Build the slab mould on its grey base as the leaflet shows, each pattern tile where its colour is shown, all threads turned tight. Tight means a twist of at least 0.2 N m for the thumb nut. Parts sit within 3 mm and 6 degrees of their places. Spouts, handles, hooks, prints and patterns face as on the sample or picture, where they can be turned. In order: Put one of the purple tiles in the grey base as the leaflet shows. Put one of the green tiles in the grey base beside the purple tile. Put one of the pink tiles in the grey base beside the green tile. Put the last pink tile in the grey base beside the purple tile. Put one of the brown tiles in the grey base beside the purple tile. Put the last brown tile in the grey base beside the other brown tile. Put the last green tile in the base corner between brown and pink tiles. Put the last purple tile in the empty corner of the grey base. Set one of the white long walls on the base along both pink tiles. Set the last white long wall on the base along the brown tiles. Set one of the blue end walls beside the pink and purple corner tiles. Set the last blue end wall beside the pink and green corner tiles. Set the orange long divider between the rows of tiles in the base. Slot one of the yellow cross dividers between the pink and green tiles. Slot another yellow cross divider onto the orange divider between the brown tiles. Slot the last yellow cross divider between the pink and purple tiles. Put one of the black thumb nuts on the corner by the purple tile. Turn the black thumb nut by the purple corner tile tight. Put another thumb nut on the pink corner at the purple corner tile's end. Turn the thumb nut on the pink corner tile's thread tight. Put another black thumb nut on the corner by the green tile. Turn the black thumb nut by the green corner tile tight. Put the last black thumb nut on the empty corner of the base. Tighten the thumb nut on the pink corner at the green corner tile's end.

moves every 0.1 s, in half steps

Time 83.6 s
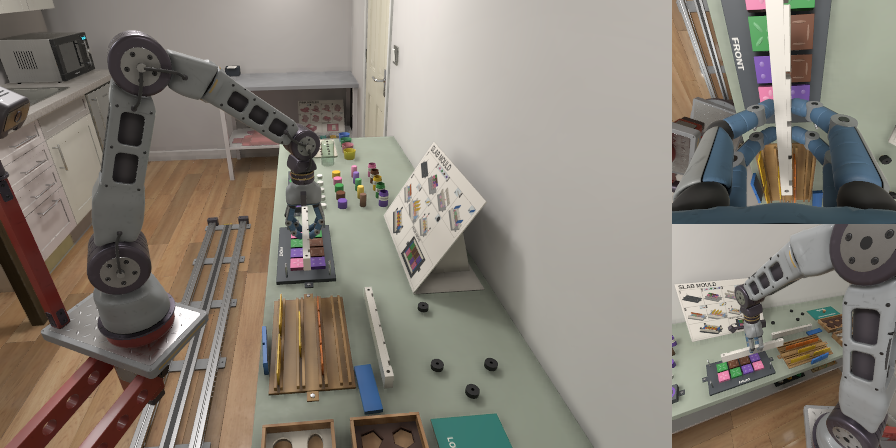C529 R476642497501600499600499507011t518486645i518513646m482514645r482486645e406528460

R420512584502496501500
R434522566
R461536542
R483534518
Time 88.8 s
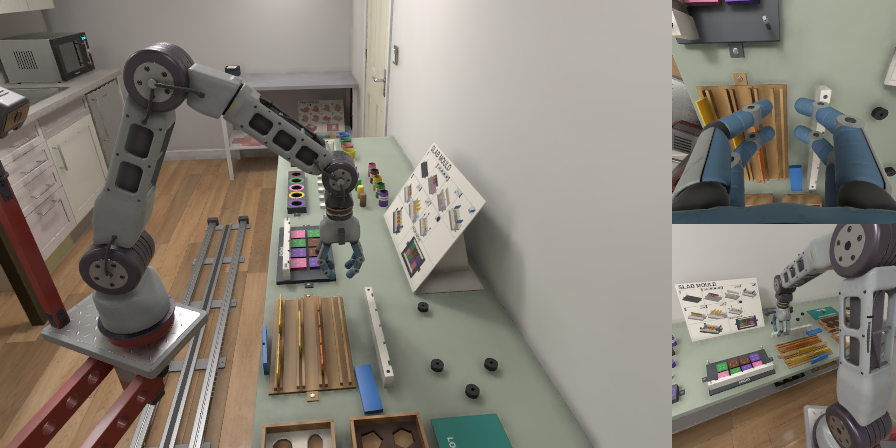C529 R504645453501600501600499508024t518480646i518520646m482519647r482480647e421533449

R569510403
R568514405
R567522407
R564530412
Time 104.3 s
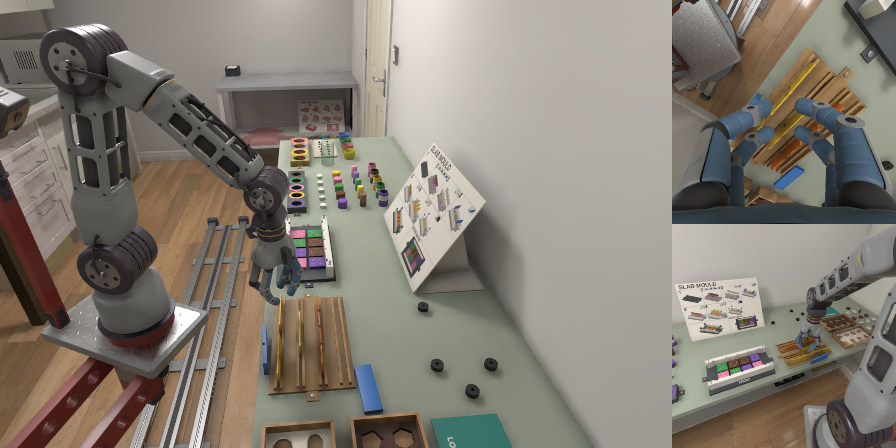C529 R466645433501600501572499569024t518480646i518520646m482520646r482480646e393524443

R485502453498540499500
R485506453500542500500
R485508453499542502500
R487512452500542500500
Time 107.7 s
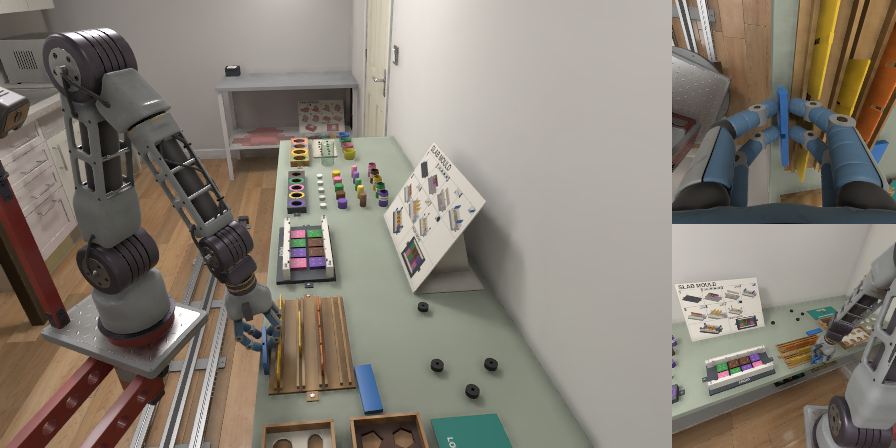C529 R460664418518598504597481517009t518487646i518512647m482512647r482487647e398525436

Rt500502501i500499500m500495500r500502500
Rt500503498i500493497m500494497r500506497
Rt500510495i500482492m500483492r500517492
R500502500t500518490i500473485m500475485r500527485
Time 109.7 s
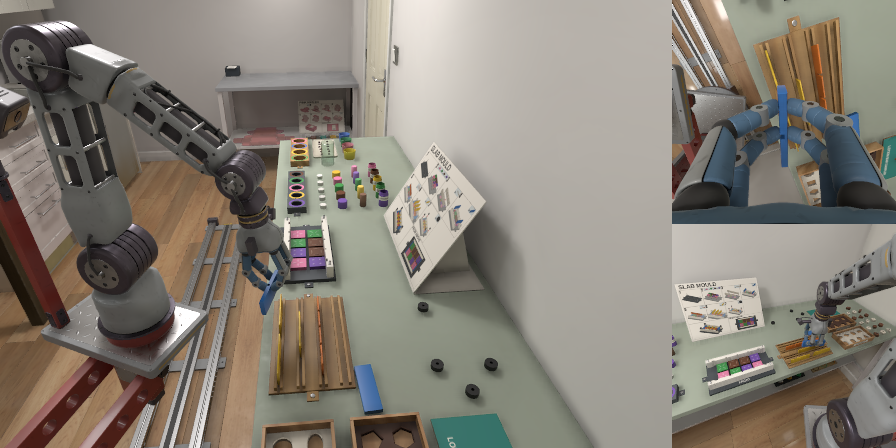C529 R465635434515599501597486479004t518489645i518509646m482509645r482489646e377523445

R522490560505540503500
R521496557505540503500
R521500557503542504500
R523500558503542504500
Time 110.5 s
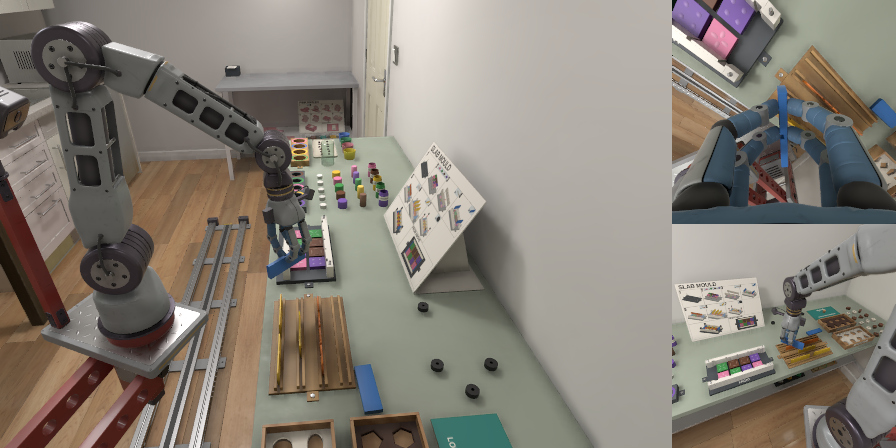C529 R473634456510599498573491432004t518489645i518509646m482509645r482489646e388523447

R523502558501542503500
R522502560502540501500
R520506559502540501500
R521508557502542501500
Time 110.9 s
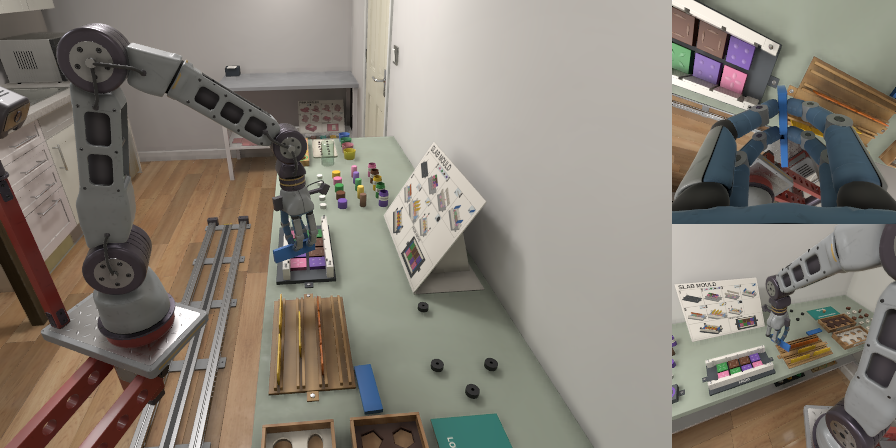C529 R478634470507600496547493412004t518489645i518509646m482509645r482489646e395524450

R523518558501542503500
R520524559501540503500
R520542559499540502500
R519556554500538500500
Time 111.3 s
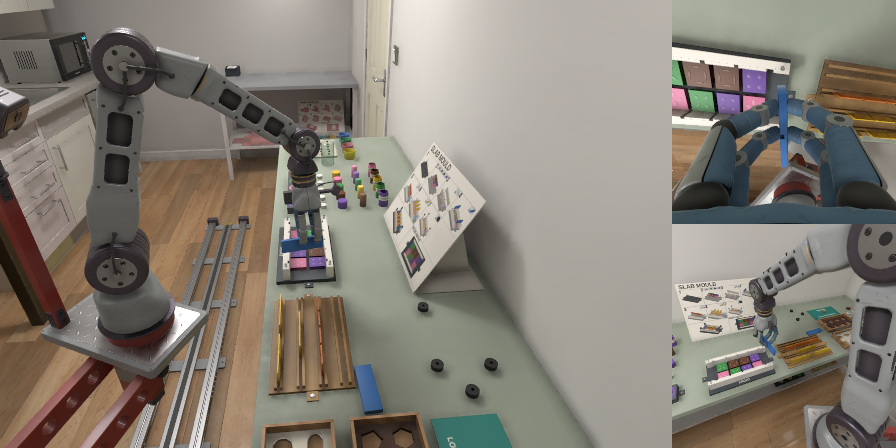C529 R482639482504600494520494402004t518489645i518509646m482509645r482489646e405527456

R514564537500526500500
R507554517500514500500m500476487r500528484
R502534505
hold
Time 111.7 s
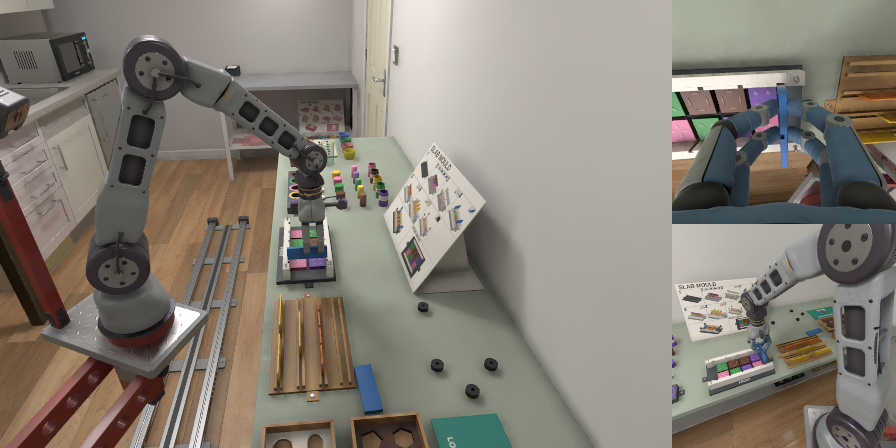C529 R484650487503600493507493401004t518489645i518509646m482509645r482489646e413531461

R500500500
hold
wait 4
R501504498501500507500
R501508498501500514500
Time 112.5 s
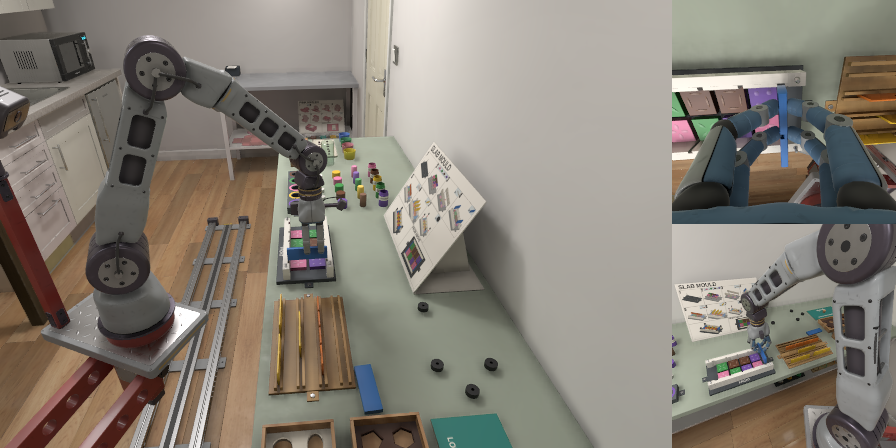C529 R484651487502600494508494400004t518489645i518509646m482509645r482489646e414531461

R501512498
R501512498
R503510499
R506508501
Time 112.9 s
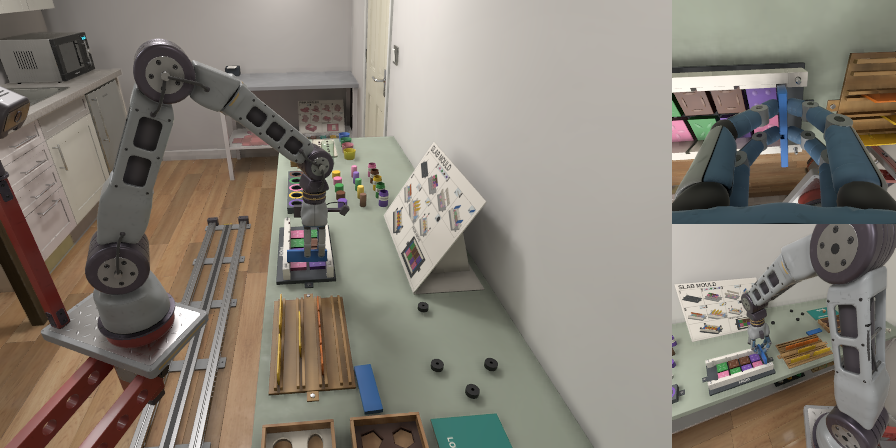C529 R484653486497600494508495400004t518489645i518509646m482509645r482489646e417532462

R502504501500500496500
R500506500501500494500
R496510500502500492500
R496518500501500494500
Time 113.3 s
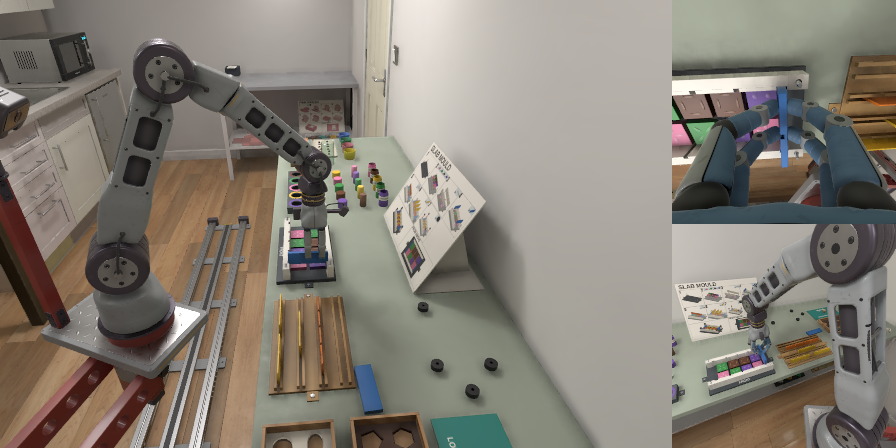C529 R485655486500600495508495400004t518489645i518509646m482509645r482489646e417532462

R496522500500500496500
R498526499
R500528500
R500528500
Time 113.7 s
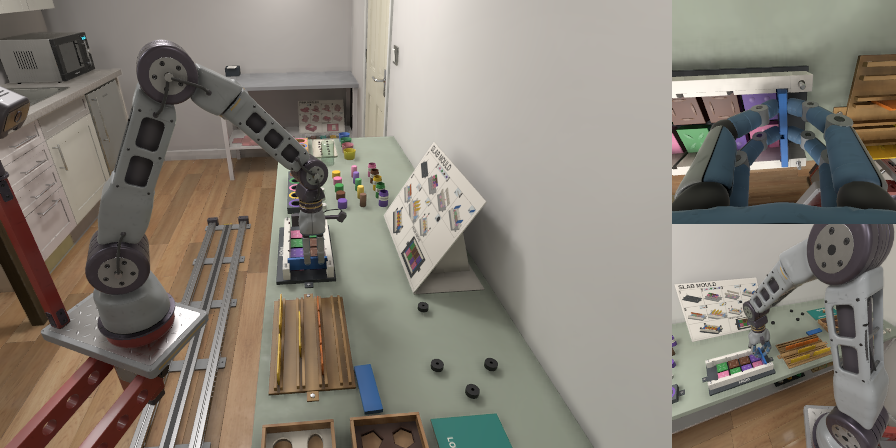C529 R484659486502600495508495400004t518489645i518509646m482509645r482489646e419533463

R500518500
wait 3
Rt500510496i500487494m500487495r500515494
R500502500t500501500i500499500m500499500r500501500
Rt500499500i500501500m500501500r500499500
hold
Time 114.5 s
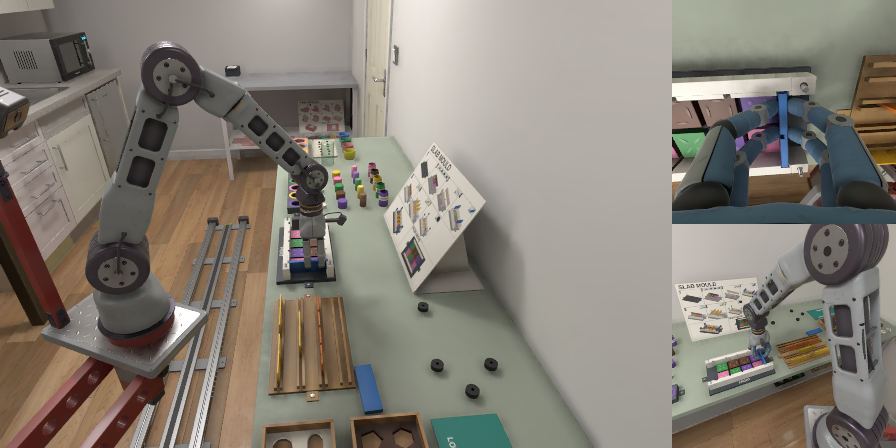C529 R484661486502600495508495400007t518487646i518511646m482511646r482488646e420534463

Rt500499499m500500499r500500499
Ri500500499m500501500r500499500
R501500498t500495500i500505500m500505500r500495500
R501496498t500489500i500512500m500511500r500490500
R500488500t500487501i500515501m500513501r500487500
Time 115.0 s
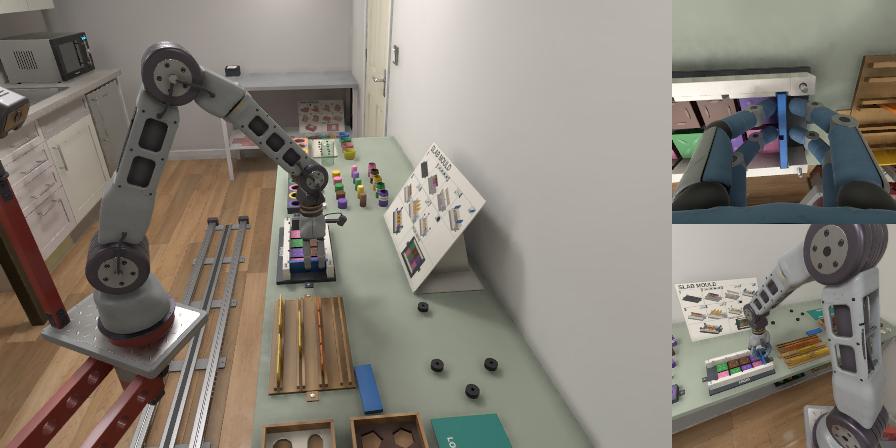C529 R484661486502600495508495400018t518482645i518516646m482516646r482483646e420534463

R500476500t500489501i500513501m500512501r500489501
R502462496500498500500t500495501m500508501
R504448489500494500500
R512438466500482504500m500502500
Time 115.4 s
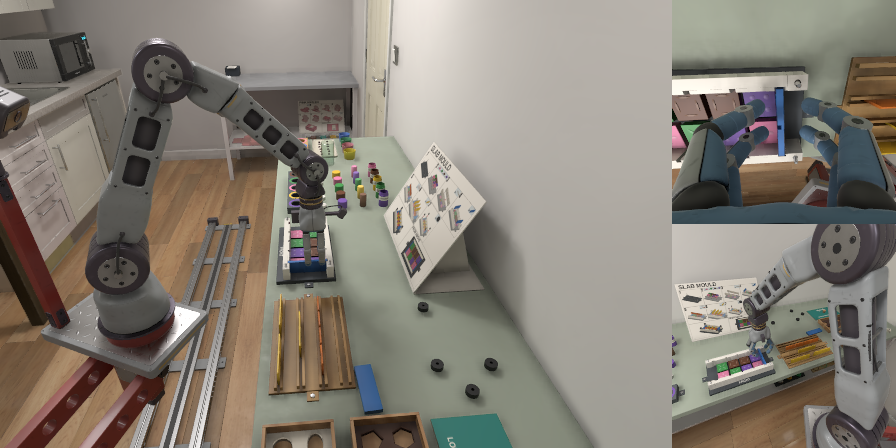C529 R484656486502600495509495401040t518472647i518528647m482527647r482473647e416531461

R523434442501470507500r500499500
R531446423501464510500
R531462419501460510500
R532478417501460510500
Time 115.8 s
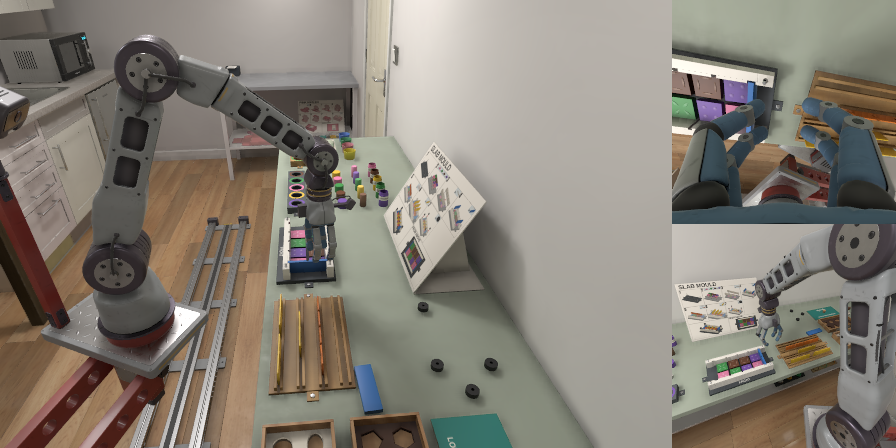C529 R490643472498600496533497405040t518472647i518528647m482528647r482472647e414530454

R531486419501460510500
R531492419501460510500
R531496419503458511500
R532498417504458509500
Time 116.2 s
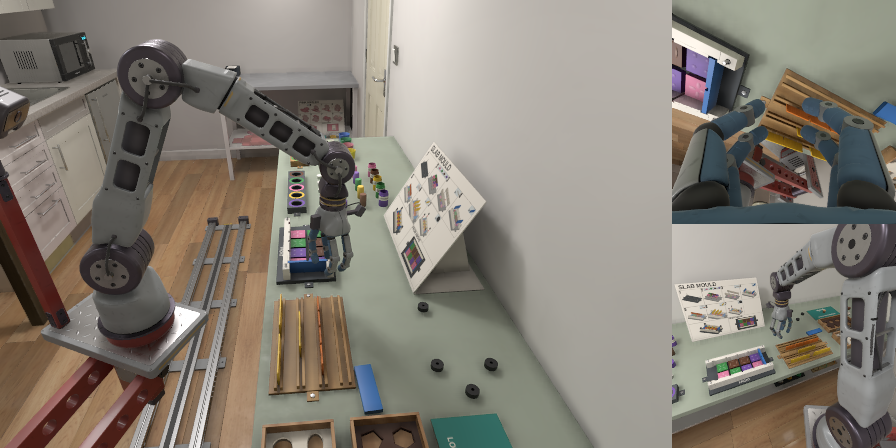C529 R495641455492600496558502419040t518472647i518528647m482528647r482472647e419532449

R532500417504460509500
R531500419504460509500
R531502419506460510500
R531500419507460508500
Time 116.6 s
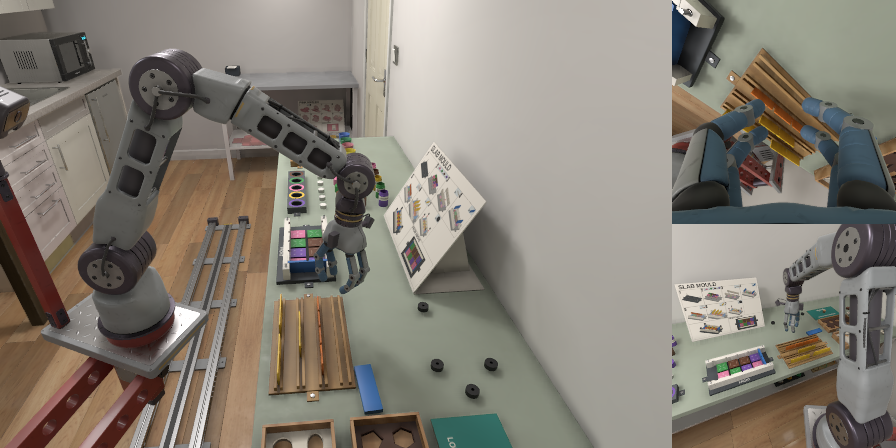C529 R502641438486599497578509438040t518472647i518528647m482528647r482472647e427535443

R531500419507460508500
R531502419507460508500
R532506417507460508500
R532508417509460509500
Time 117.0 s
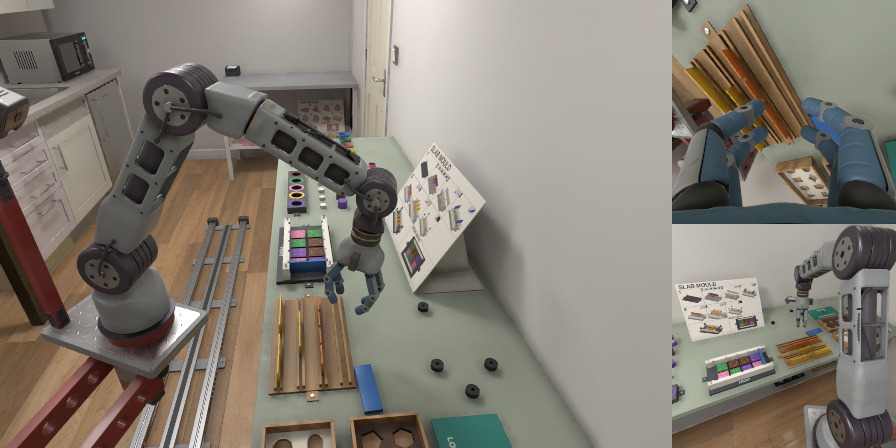C529 R508641421481598498591517463040t518472647i518528647m482528647r482472647e435540436

R531512419509460509500
R531520419509460509500
R531528419510460508500
R532548422510462508500
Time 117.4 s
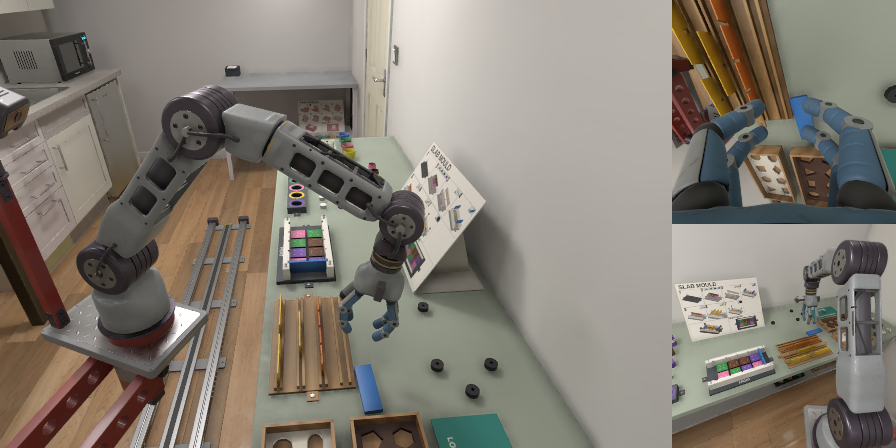C529 R514645405475597498597524491040t518472647i518528647m482528647r482472647e445549428

R527564430510466508500
R517570452506478506500
R508558477504488502500
R502536492500496500500
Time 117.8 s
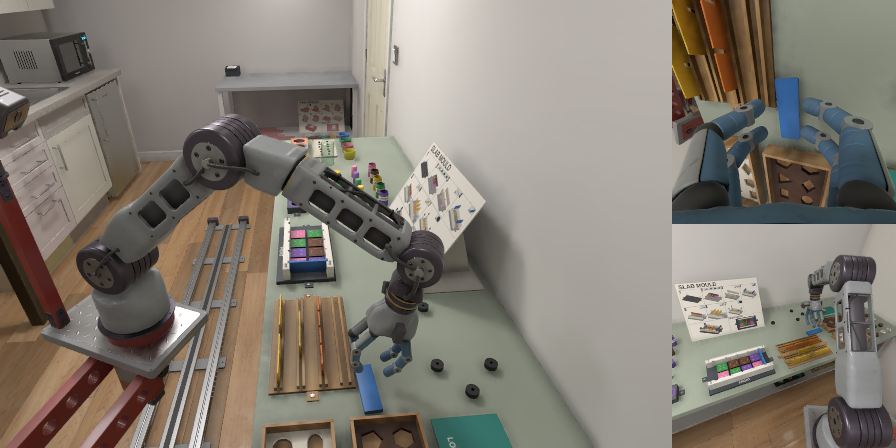C529 R517658394472596499595528509040t518472647i518528647m482528647r482472647e453559421

R501514498
hold
hold
hold
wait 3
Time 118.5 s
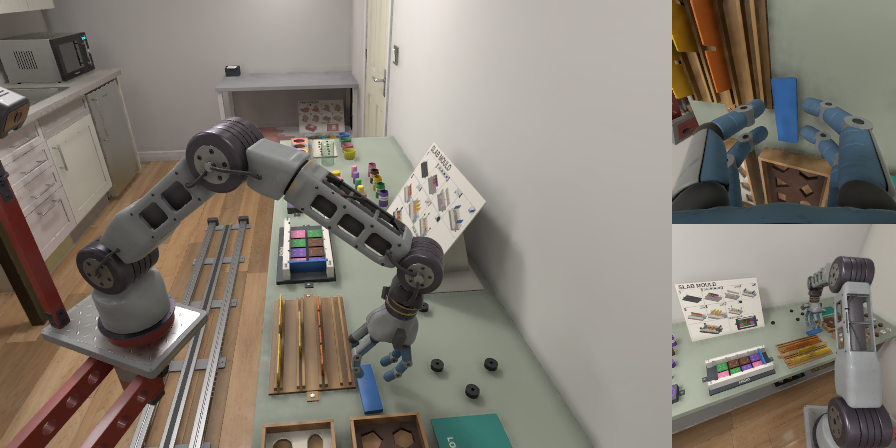C529 R518659394472596498596528509040t518472647i518528647m482528647r482472647e454559421

R499512502
R498524504500502500500
R498532504
R499528502
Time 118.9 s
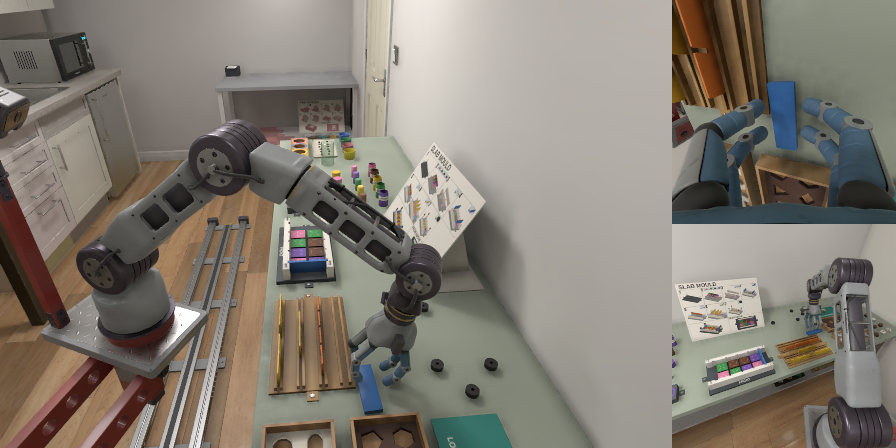C529 R517663395472596498596528508040t518472647i518528647m482528647r482472647e455561421

R499526502
R500522500
hold
hold
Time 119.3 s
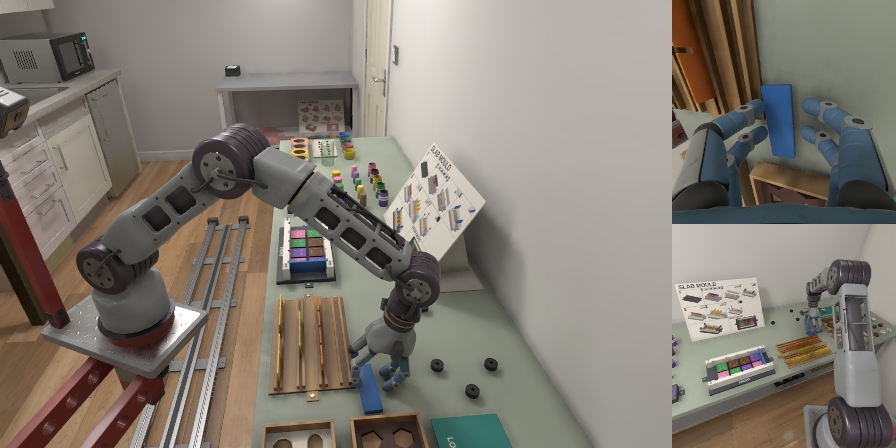C529 R517667395472596498596528508040t518472647i518528647m482528646r482472647e456562421

Rm500501500
R500502500
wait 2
R491502500
R482502499
R478504499m500501501
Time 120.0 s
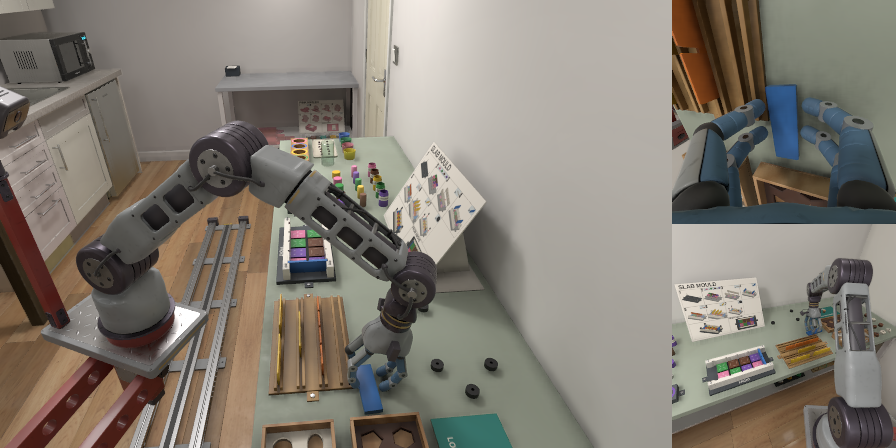C529 R515667395472596498596528508040t518472647i518528647m482528646r482472647e455561421

R479504497
R485502499i500501500m500501501
R491498500
R496494500
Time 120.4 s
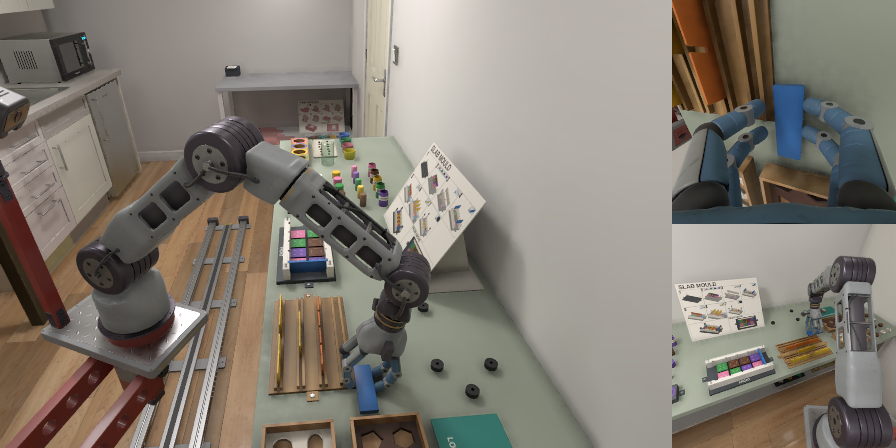C529 R513667394472596498596528508042t518472647i518530647m482530647r482472647e453559421

R496488500
R494482499
R491480500i500498500
R488480498m500498499
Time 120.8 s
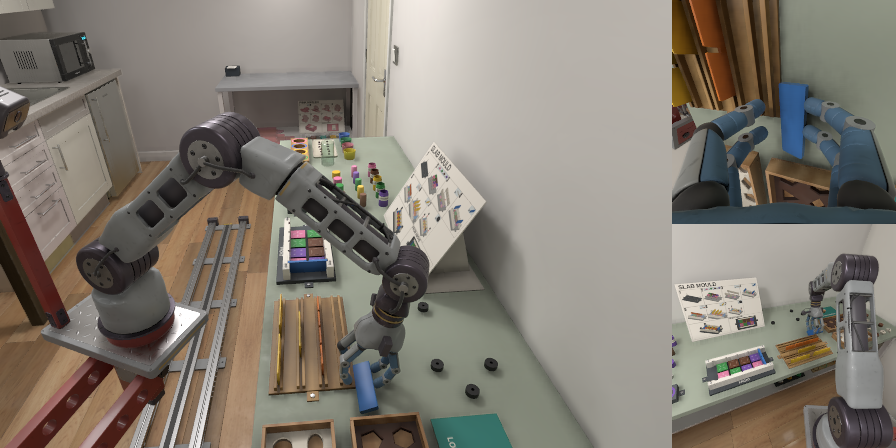C529 R512664394472596498596528508043t518472647i518530647m482531647r482472647e452557421

R487482499501500503500i500497500m500497499
R489482499499500513500
R491484500498500524500m500496500
R496488500498500533500i500496500m500496500
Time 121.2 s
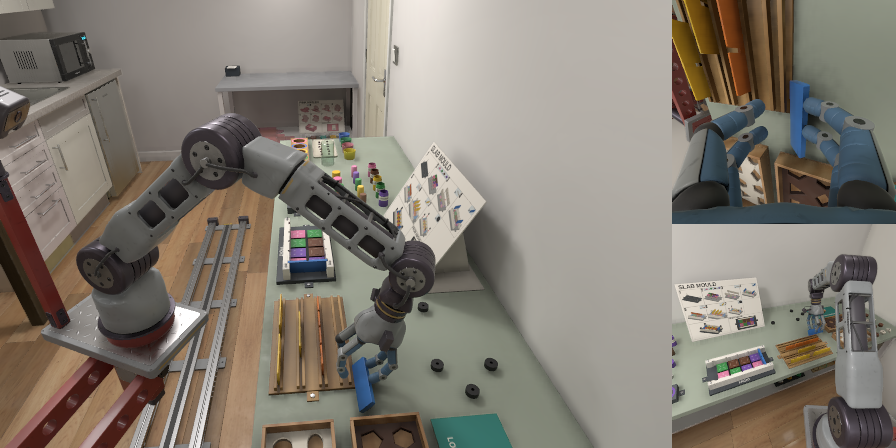C529 R510659394463593498592537508042t518472647i518530647m482530647r482472647e452558421

R497490501497500539500
R500494500495500543500i500497499m500496499
R502498501495500543500
R503498499498500542500m500499500
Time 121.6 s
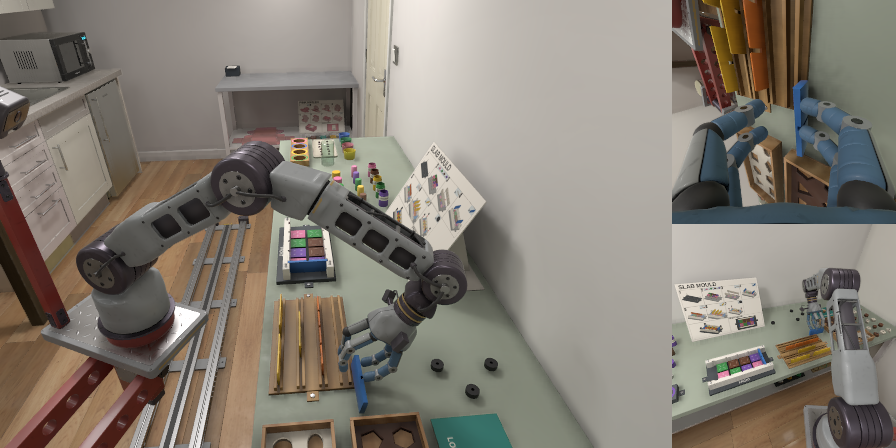C529 R509657394439579495579561507038t518472647i518526646m482526646r482472647e462570421

R504498500497500539500i500502501m500502501
R504502500497500526500
R504508502500500509500
R500510500501500489500i500501500m500501500
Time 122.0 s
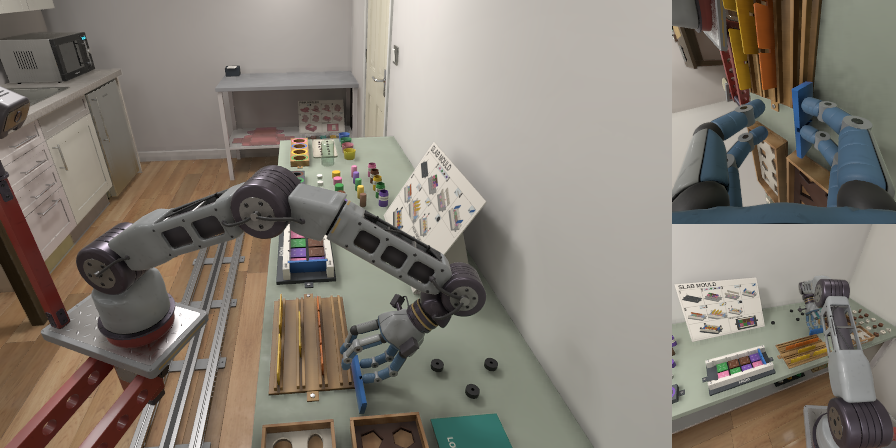C529 R510658394429570495570571506040t518472647i518528647m482528647r482472647e469582420

R496516500502500476500
R494512499502500467500
R491508500503502465500
R491504500503502465500
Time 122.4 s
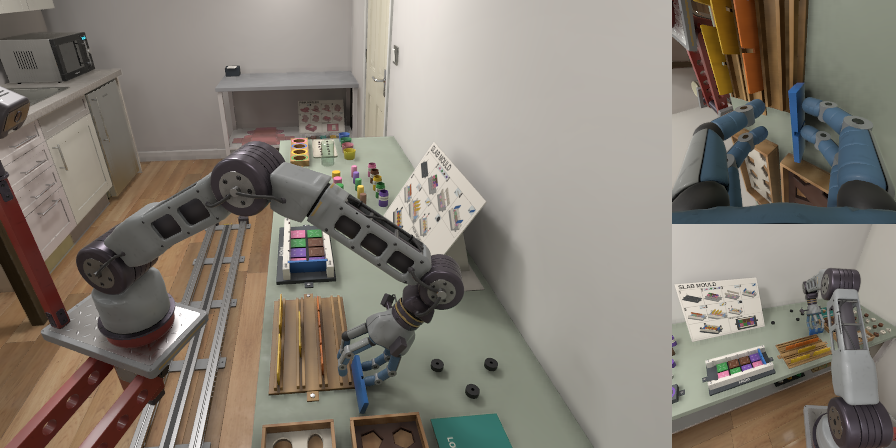C529 R509661394445584496583555507040t518472647i518528647m482528647r482472647e462570420

R491504500502500467500
R493504501502500467500
R492504498502500467500
R492506498503500465500
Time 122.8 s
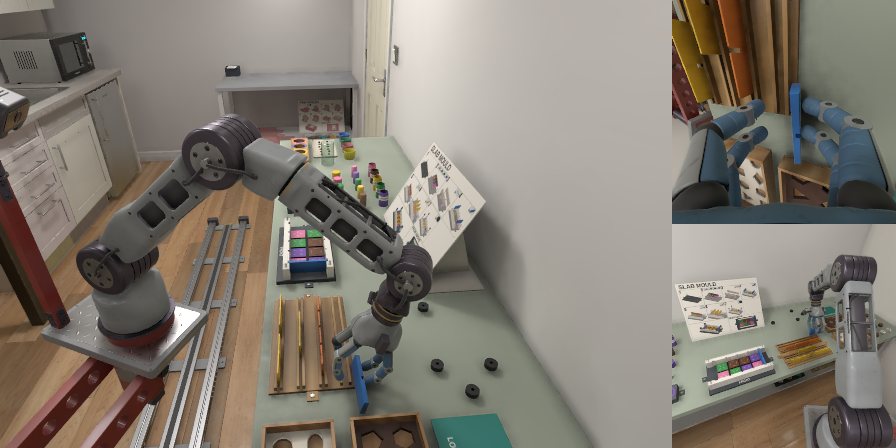C529 R508662394466594498594534507041t518472647i518528647m482528647r482472647e452558421

R494506499503500465500
R493506501503500465500
R494508499502500467500
R493508501504500468500
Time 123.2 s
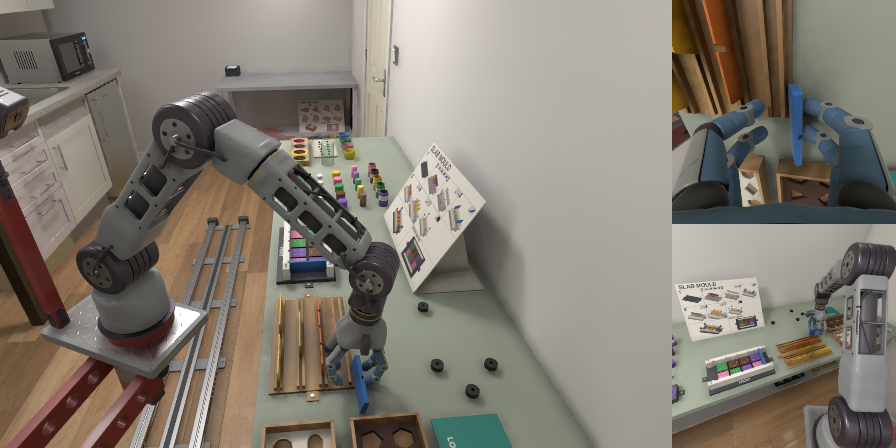C529 R507664394489599499599511508041t518472647i518528647m482528647r482472647e442549421

R496508500503500470500
R496504498503500479500
hold
hold
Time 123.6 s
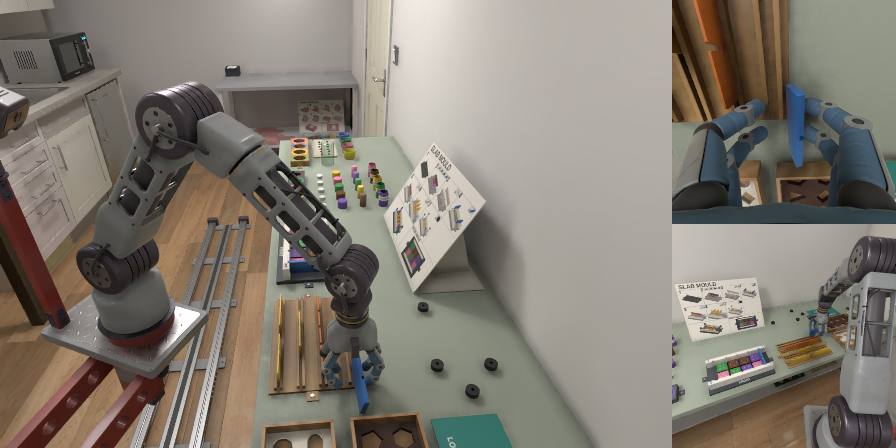C529 R507664394501600501600499508041t518472647i518528647m482528647r482472647e437544421

hold
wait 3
R502500501t500504500i500496500m500496500r500504500
R504500502t500505500i500494500m500495500r500506500
R506500501t500505500m500495500
